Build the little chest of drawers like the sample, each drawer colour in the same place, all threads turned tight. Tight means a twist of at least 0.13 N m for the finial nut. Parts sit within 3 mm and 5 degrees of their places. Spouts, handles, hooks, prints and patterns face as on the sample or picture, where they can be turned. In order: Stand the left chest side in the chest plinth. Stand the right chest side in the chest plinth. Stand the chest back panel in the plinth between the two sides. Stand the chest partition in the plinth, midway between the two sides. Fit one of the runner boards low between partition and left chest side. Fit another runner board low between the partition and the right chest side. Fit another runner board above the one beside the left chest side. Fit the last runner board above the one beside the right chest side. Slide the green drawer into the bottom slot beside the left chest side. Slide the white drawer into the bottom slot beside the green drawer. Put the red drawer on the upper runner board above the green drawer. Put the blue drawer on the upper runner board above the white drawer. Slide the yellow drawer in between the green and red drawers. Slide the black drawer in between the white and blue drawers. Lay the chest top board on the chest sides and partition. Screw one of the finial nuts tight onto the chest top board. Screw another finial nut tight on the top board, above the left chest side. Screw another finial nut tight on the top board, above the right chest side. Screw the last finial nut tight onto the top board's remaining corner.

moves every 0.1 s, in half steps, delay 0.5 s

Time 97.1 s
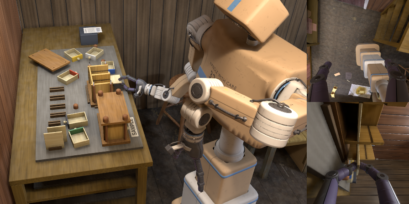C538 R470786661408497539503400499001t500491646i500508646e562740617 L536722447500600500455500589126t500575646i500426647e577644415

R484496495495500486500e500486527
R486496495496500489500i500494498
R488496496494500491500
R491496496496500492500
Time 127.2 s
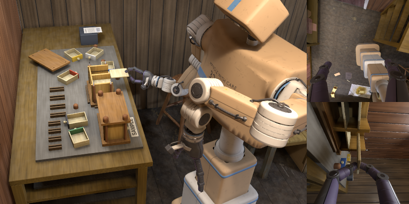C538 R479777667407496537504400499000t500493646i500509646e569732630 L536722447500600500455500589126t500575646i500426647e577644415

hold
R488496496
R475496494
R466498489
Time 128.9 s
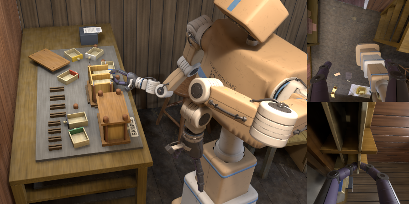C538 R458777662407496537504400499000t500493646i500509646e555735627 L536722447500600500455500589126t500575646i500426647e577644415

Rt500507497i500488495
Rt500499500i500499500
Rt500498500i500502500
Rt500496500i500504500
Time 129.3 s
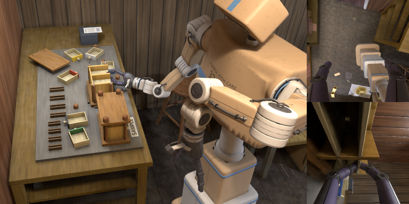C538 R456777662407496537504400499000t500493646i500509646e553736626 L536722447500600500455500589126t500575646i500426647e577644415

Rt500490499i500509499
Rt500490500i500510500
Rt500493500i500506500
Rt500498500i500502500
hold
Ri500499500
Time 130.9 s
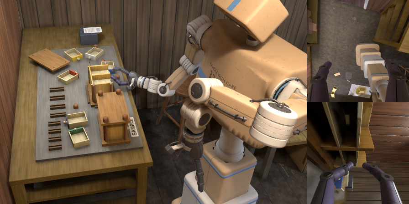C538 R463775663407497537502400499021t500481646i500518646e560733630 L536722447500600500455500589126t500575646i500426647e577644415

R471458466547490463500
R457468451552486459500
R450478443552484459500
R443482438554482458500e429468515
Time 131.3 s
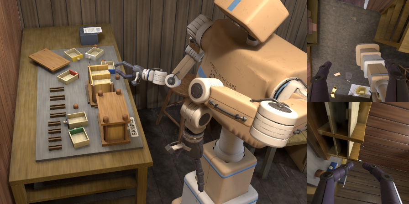C538 R467766664407504537488403481021t500481646i500518646e566721644 L536722447500600500455500589126t500575646i500426647e577644415

R443488438551480458500e421470509
R443492436550478460500
R445494432550474460500
R447492431547472460500
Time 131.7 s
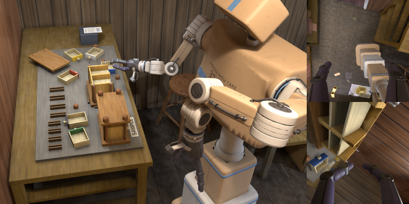C538 R461758658408519534465422449021t500481646i500518646e560708654 L536722447500600500455500589126t500575646i500426647e577644415

R452494430546470462500
R459494428546468462500
R464494424544466460500
R470494423541464461500
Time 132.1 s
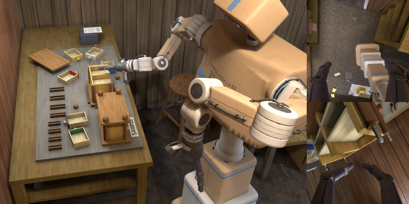C538 R448757644412535531456460419021t500481646i500518646e545703656 L536722447500600500455500589126t500575646i500426647e577644415

R474496421540460462500
R477498416540456462500
R483498415539456464500
R488496414536454464500
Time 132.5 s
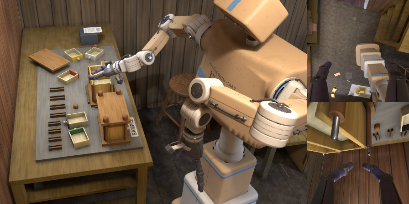C538 R437756629417549528471504405021t500481646i500518646e531699654 L536722447500600500455500589126t500575646i500426647e577644415

R493500415535452466500
R494506416535450466500
R497512423534448468500
R498520429534444468500
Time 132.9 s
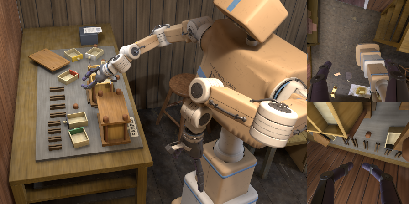C538 R430756612426563523504538408021t500481646i500518646e523709643 L536722447500600500455500589126t500575646i500426647e577644415

R498530439532440467500
R498542449529436467500
R500552460527436470500
R500560470523436472500
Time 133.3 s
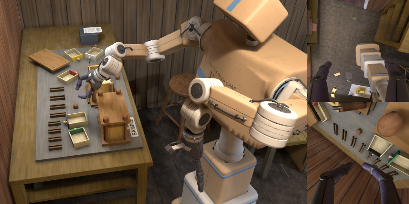C538 R428757593436575517546555430021t500481646i500518646e511718623 L536722447500600500455500589126t500575646i500426647e577644415

R501564478519438474500
R501566486517440477500
R500556493510450483500
R502542497507464488500
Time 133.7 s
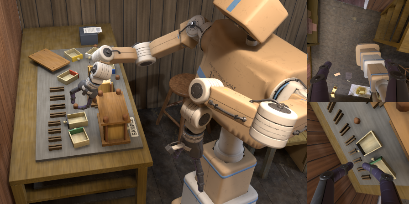C538 R426765579450586511582551473021t500481646i500518646e501713611 L536722447500600500455500589126t500575646i500426647e577644415

R504522501504480495500
hold
R504498501500498500500
hold
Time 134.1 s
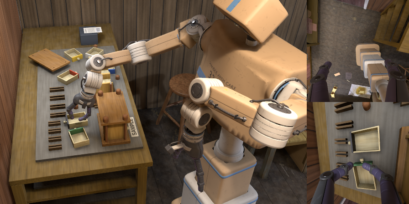C538 R426780574464593505592534521021t500481646i500518646e496708604 L536722447500600500455500589126t500575646i500426647e577644415

hold
hold
hold
hold
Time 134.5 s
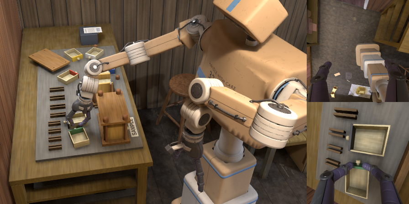C538 R426786574469595502588528538021t500481646i500518646e494707601 L536722447500600500455500589126t500575646i500426647e577644415

R507496500
hold
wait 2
R504506498
R502514497
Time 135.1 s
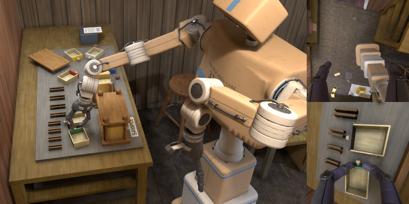C538 R426786573470595502588527539021t500481646i500518646e494707601 L536722447500600500455500589126t500575646i500426647e577644415

R500518497
R498518499
R498518499
R497514500
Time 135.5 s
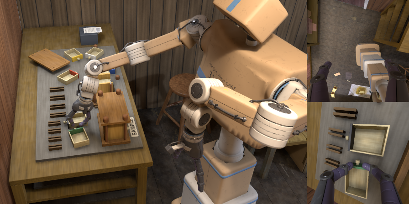C538 R426787574470595502588527538021t500481646i500518646e494707601 L536722447500600500455500589126t500575646i500426647e577644415

R500506500
R504498501
hold
hold
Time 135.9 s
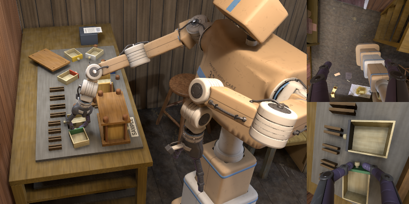C538 R425792573470595502588527538021t500481646i500518646e494708598 L536722447500600500455500589126t500575646i500426647e577644415

hold
hold
Rt500504500i500496500
hold
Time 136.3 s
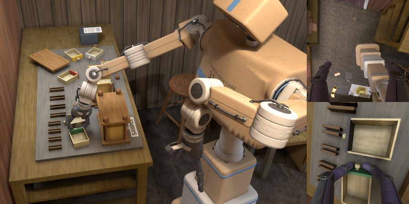C538 R424794573470595502588527538021t500481646i500518646e494707595 L536722447500600500455500589126t500575646i500426647e577644415

Rt500504500i500495500
Rt500504500i500495500
Rt500504500i500495500
Rt500501500i500499500
Rt500508496i500487494
Rt500517491i500475486
Rt500522488i500467480
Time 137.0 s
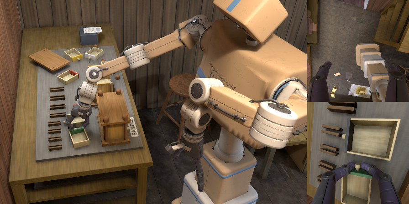C538 R424794573470595502588527538013t500485646i500515646e494707595 L536722447500600500455500589126t500575646i500426647e577644415

Ri500469482
R506488499i500469482
R506472499
R504450501
R504428501
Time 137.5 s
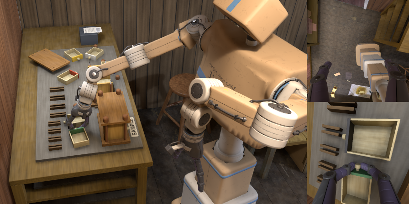C538 R424794573470595502588527538008t500487645i500512646e494707595 L536722447500600500455500589126t500575646i500426647e577644415

R504408501
R506396499
R504398498
R504414498
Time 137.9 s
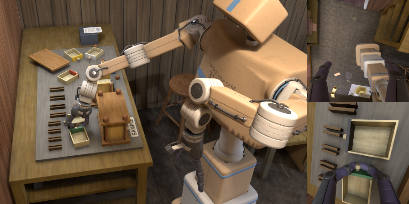C538 R424792573469595502588527538007t500488645i500512646e494707597 L536722447500600500455500589126t500575646i500426647e577644415

R504424498
R504430495500498500500e479442495
R504434495e476418502
R506438502e479414505
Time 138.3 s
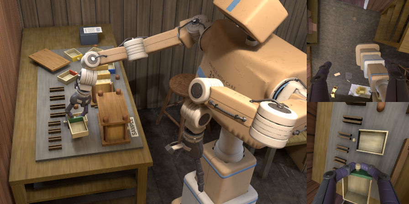C538 R424774573469595502588528539007t500488645i500512646e492702602 L536722447500600500455500589126t500575646i500426647e577644415

R506442505500502497500e486424499
R506450502e492444494
R504462501e494460491
R506480499
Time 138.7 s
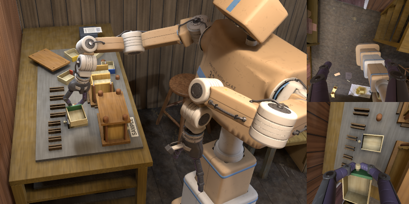C538 R424757573468595501587529539007t500488645i500512646e489693603 L536722447500600500455500589126t500575646i500426647e577644415

hold
R506496499
hold
hold
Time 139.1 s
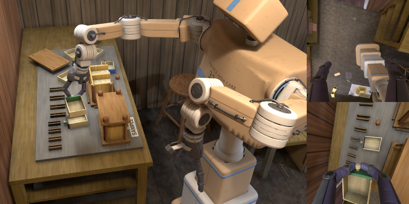C538 R424746573469595502588528539007t500488645i500512646e486678605 L536722447500600500455500589126t500575646i500426647e577643415

B498497501
B495492502
B493488504
B490483506
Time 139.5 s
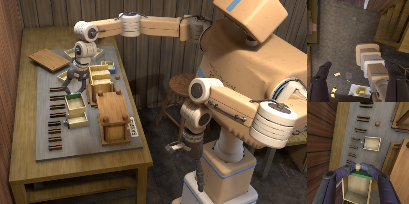C538 R424744573470595502588528539007t500488645i500512646e486675605 L536722447500600500455500589126t500575646i500426647e577644415

B487478507
B484474508
B482470509
B480465511
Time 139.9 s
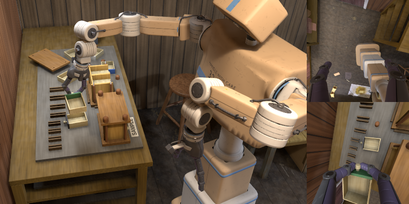C538 R425743574469595502588527539007t500488645i500512646e486675607 L537722449500600500454500589126t500575646i500426647e578644417

B478462512
B476460512
B474456514
B473454515
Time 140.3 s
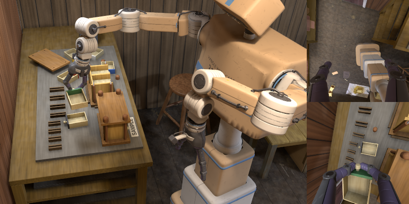C538 R424744583469595501587527541007t500488645i500512646e485675615 L539722460500600500452500588126t500575646i500426647e581644427

B471451515
B470449515
B470449516
B469447517
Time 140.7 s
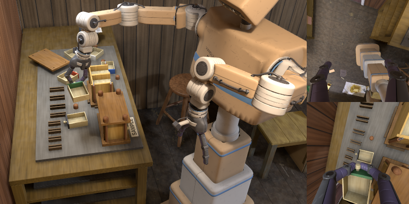C538 R424744596469595500585527544007t500488645i500512646e483675630 L543722477500600500449500586126t500575646i500426647e585644445

B469447517
B469447516
B470448516
B470448516
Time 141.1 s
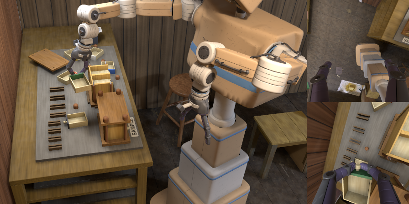C538 R422744613469595498583527548007t500488645i500512646e480675649 L547722500500600500445500584126t500575646i500426647e591644469

B471450516
B472452515
B473453515
B474457514
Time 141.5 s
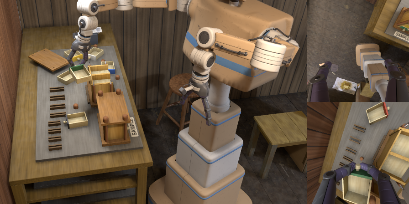C538 R419744631470595497581527552007t500488645i500512646e475675670 L550722524500600500441500581126t500575646i500426647e595644496

B476460512
B479464511
B481467510
B483471509
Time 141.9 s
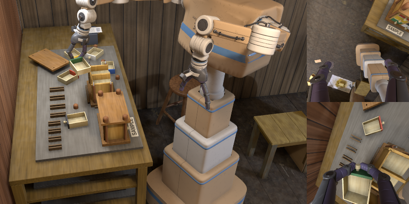C538 R416744648470595495578527556007t500488645i500512646e470675689 L551722547500600500437500578126t500575646i500426647e598644522

B485475508
B487479507
B491484505
B494489503
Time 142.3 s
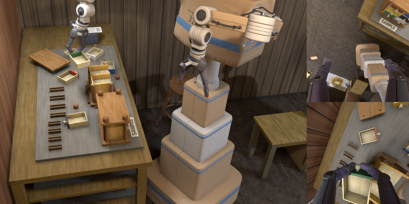C538 R413744661470595494576528559007t500488645i500512646e465675705 L552722566500600500434500575126t500575646i500426647e599644542

B496493502
hold
hold
hold
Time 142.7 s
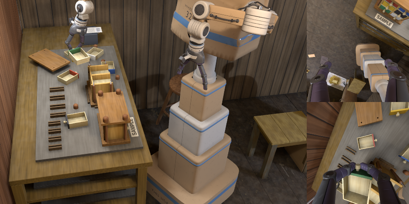C538 R411744669470595493575528561007t500488645i500512646e462675715 L552722577500600500433500574126t500575646i500426647e600644556

R522496497e500496503
R545496493e498488509
R572498486500502500500e498480509
R599500481498504499500e500474503 Le499500502
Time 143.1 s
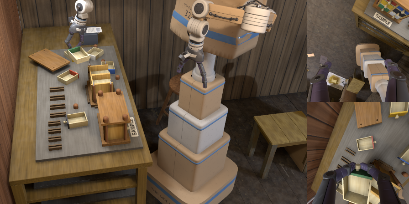C538 R410744670470595493574527561007t500488645i500512646e460675718 L551722579500600500432500574126t500575646i500426647e600644560

R615500475500508497500e501470488 Le499500502
R619506476500512497500e503472472 Le497504500
R619508473498516496500e506468455
R620514472498522493500e511462438
